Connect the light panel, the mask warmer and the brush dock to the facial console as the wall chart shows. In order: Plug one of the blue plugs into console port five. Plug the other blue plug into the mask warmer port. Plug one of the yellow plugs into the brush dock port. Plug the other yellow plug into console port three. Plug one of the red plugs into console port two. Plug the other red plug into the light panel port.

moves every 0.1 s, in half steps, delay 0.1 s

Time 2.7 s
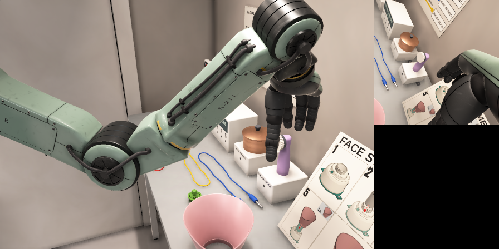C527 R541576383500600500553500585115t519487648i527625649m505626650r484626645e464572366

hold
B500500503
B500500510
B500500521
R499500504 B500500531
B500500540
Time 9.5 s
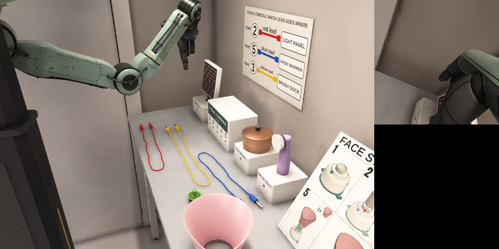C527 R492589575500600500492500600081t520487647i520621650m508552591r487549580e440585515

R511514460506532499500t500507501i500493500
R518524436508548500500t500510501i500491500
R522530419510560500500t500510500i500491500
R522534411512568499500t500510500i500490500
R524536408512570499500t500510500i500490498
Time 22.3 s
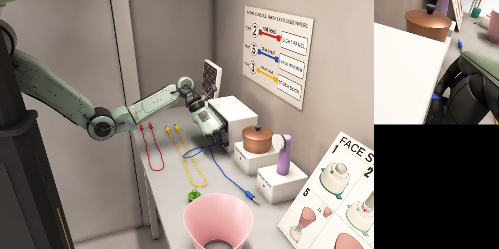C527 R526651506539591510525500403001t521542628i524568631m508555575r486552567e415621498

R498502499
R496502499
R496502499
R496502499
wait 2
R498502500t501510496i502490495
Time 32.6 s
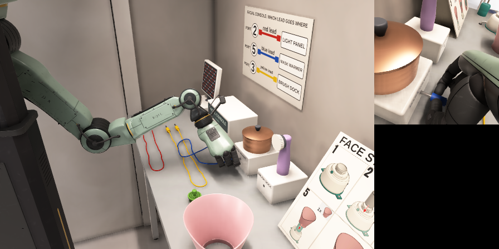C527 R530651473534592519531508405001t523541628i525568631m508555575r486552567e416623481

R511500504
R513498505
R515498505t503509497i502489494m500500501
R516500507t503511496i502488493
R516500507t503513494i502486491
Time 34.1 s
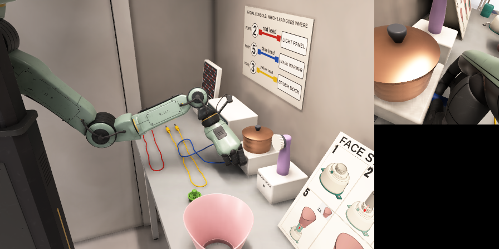C527 R536651475533592519530508405000t521542628i524568630m508555576r486552567e421619482

R500498502
R496498501
R496500499
hold
hold
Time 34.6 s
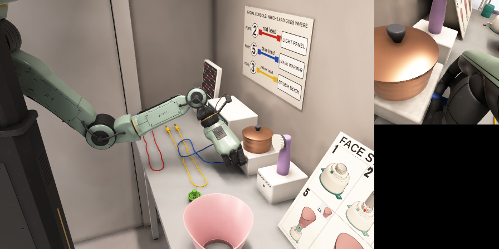C527 R535651475534592519531508405000t522542628i524568631m508555576r486552567e420620482

R498500500t502514493i503486492
R500500500t501505498i501495498
Rt500499500i499500500
Ri499501500
Rt500499500
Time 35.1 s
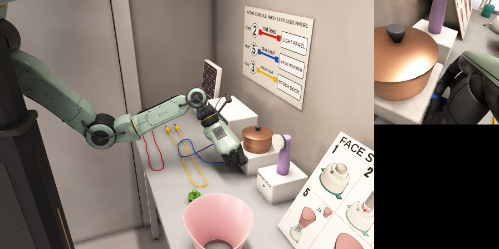C527 R535651475534592519531508405001t522541628i524569632m508555576r486552567e420620482

R498498500t500499500i500501500
R490482502500498500500t501497500i500503500
R479466507500492500500t500493500i499508499m500499504r500498503
R459464528500476498500t500493501i499509499m500498508r500497507
R442468550499462496500t500497500i499506499m500498509r500497508
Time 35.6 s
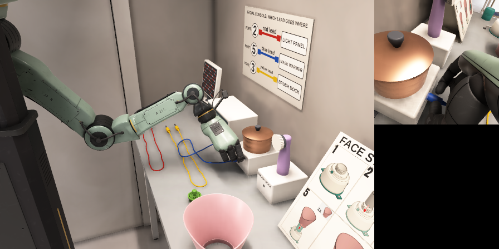C527 R531645478532592522540508409012t522534629i523578631m508553580r487550571e416623482

R428476570499450496500i500501500m500500507r500499507
R423482584500442498500m500500505r500500505
R423488594498440500500i500499500
R428492597497438503500m500500502r500500502
R426498597499438502500
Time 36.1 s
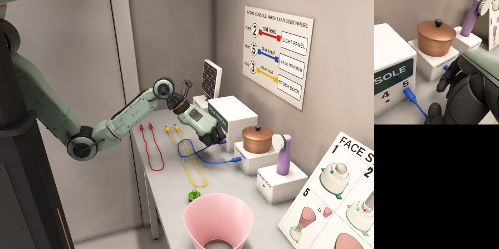C527 R511641499521592533577505437013t522534628i523579631m508552588r487549579e402631482

R423504594500438502500
R421508592500436500500
R418508589501438498500
R422508588501440498500
R429510582501444498500
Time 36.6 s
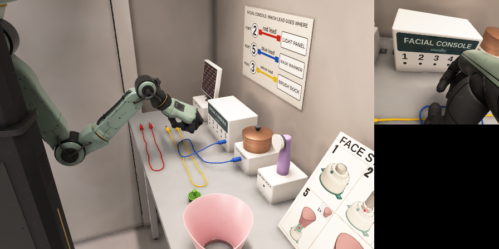C527 R489642525501593537599503490012t522534628i523579631m508553589r487549579e390636483

R437512572503450497500
R446514560503458497500
R462524542502470500500
R477530526502480500500
R489522513
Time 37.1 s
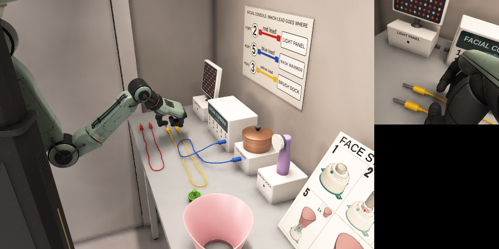C527 R474648541489593535595500530012t522534628i523579631m508553589r487549579e382638483

hold
hold
hold
hold
R495510515
R488520529
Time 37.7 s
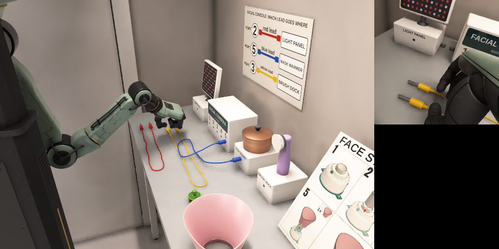C527 R473650543489593536595500531012t522534628i523579631m508553589r487549579e381639483

R486526530
R487528525500500500500
R487530515
R485532506
R483524498
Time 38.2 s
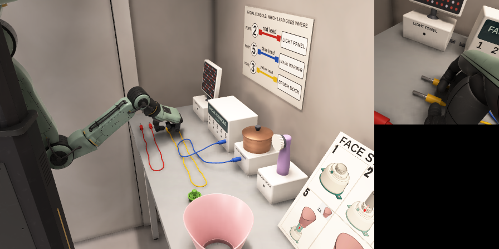C527 R470657549488593535595500531012t522534628i523579631m508553589r487549579e377639483

R485516495
R491510498
hold
hold
Ri500499500
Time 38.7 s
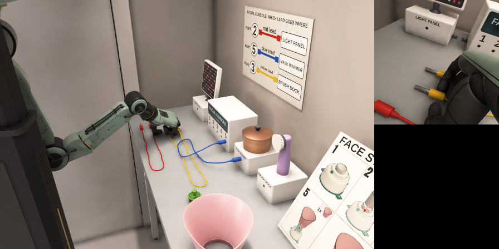C527 R467660548488593536595500531012t522534628i523579630m508553589r487549579e373640482

Rt500504500i501496500
Ri501495500
Rt500504500i501495500
Ri500495500
Ri500495500
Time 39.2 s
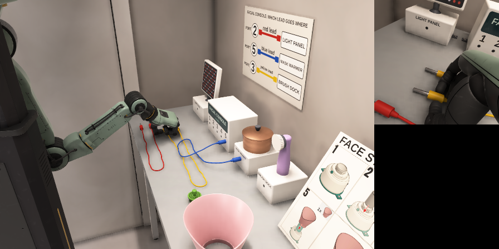C527 R467660548488593536595500531006t522538628i524573631m508553589r487549579e373640482

Rt500502500i500495500
Rt500502500i500499500
Rt500501499i500498498
Rt500504498i501495497m500500497r500500497
Rt501507496i502492495m500500496
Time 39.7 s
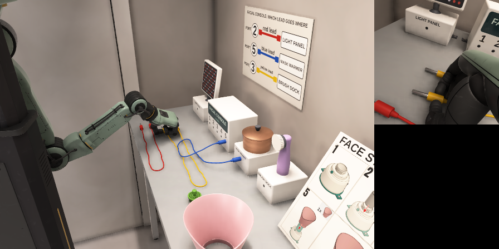C527 R467660548488593536595500531002t522540628i524569630m508553588r487549579e373640482

R500494500i501493497m500500496r500500496
R500488500t501508497i501492497m500500496r500500497
R500482500m500500496r500500497
R500478500m500500496r500500497
R500476500m500500496r500501497
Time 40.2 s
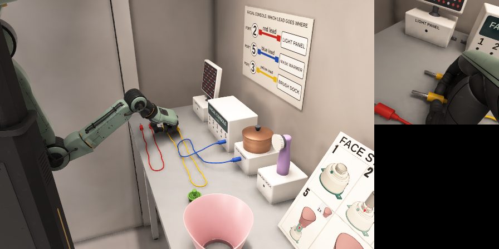C527 R467657548488593536595500530001t522540628i525568630m508553582r487549574e374640482

R500476500
R500484500m500500497r500501497
hold
Rm500501498r500501497
hold
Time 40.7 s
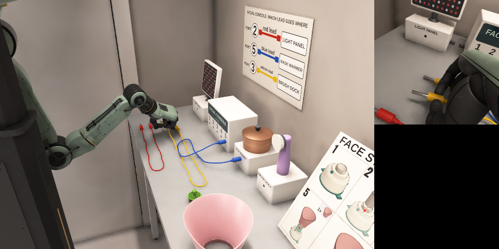C527 R467653548488593536595500531001t522540628i524568630m508553577r487551568e376640483

R500498500t502509496i502491495r500501499
R502476500500502500500t502515493i503486492
R504444499502506500500t503518491i504483490
R509416496504510501500
R513398493504516501500t503520490i503482489
R520388487504522501500i504482490
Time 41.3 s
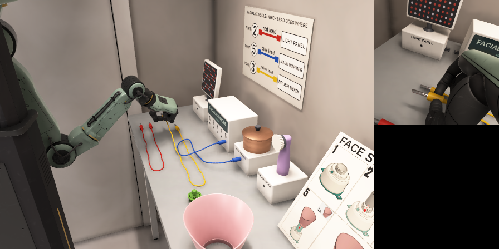C527 R469639547491592538597499524001t523541628i525567630m508554576r487551568e383638486

R526386480506526501500m500500499
R538390469506530501500
R550398460504532501500
R564410448504534501500
R572424438502536501500
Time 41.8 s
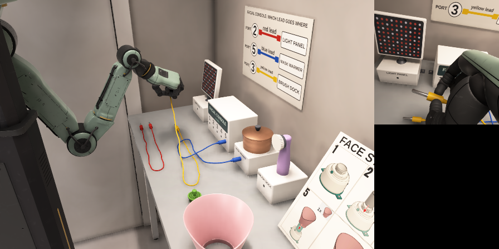C527 R480609540503589545600499497000t523541628i525567630m508554575r487551568e404629492

R573444426502538501500
R572464413503538503500
R568484402503538503500
R561502398503540503500
R556518395503540503500
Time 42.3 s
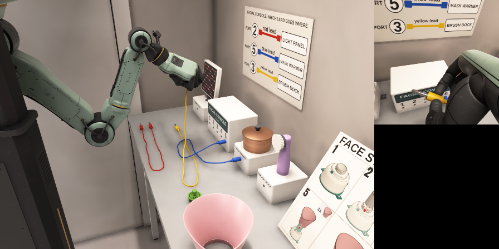C527 R500598516516588545592503461000t523541628i525567631m508554575r487551568e417622487

R551528394501538504500
R546538395501536504500
R542546396501534504500
R538554397501534504500
R534560398499534504500
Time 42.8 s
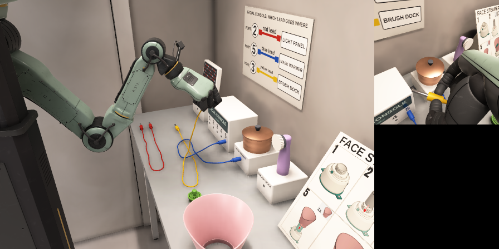C527 R512606489525588540575508435000t523541628i525567631m508554575r487551568e418622479

R528566401499534504500
R525570404499534504500
R523574404499532506500
R523576404499530506500
R522576407499530506500
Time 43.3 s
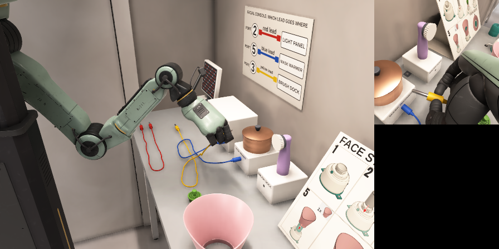C527 R521624461532589532551513415000t523541628i525567631m508554575r487551568e416624471

R522572411501530506500
R524568418501526504500
R527562428501524504500
R529556448501520504500
R534548468500514502500
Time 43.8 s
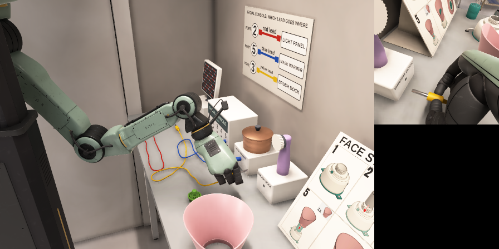C527 R529645436534591525525518405000t523541628i525567631m508554575r487551568e419620463

R534536486498508500500
R529524500
R517516504
hold
hold
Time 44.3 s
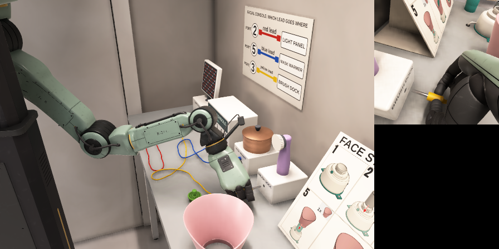C527 R536652433534591524520517404000t523541628i525567631m508554575r487551568e424617463

hold
hold
R509498504499498504500
R520496508498496509500
R520496508499496506500
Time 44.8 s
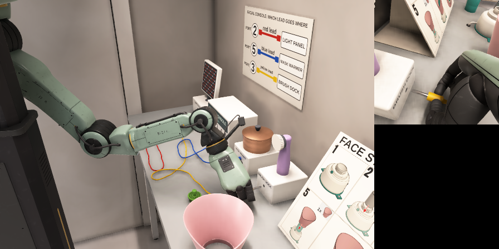C527 R537652433532592523521517404000t523541628i525567631m508554575r487551568e427614463

R516498507
hold
hold
R500500500
hold
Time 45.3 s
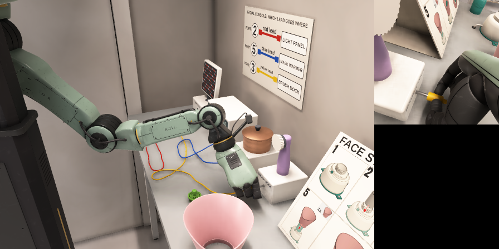C527 R540652435530592524522517404000t523541628i525567631m508554575r487551568e429612463

hold
R504500501
R509500502
R513498505
R516498507
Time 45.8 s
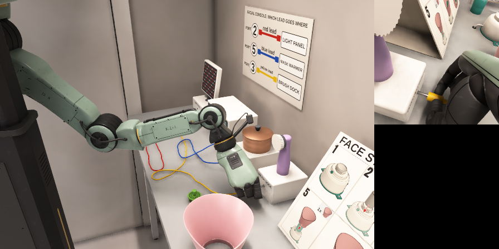C527 R541652435530592524521517404000t522541628i525567631m508554575r487551568e429611463

R516498507
R515500505
R518500508
R521500510
R525500511
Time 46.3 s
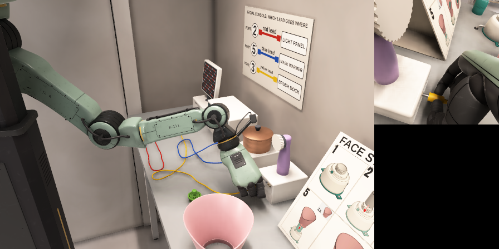C527 R543652435530592523521518404000t520541628i525567631m508554575r487551568e432609463

R527500512
R527500510
R521500510
R518500508
hold
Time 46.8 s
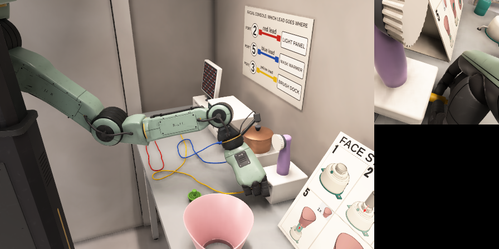C527 R546652436530592523521518404000t519541628i525567631m508554575r487551568e435606464

hold
R507500504
R499500502
R496500501
R496500499
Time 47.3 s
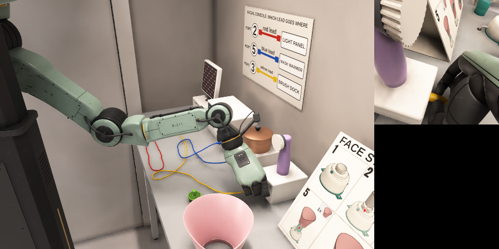C527 R546652436531592523521517404000t520541628i525567631m508554575r487551568e433608464

Rt504519490i504482488
hold
hold
R500500502t502510496i502490495
Rt501500500i500499500
R500500502t501499500i500501500
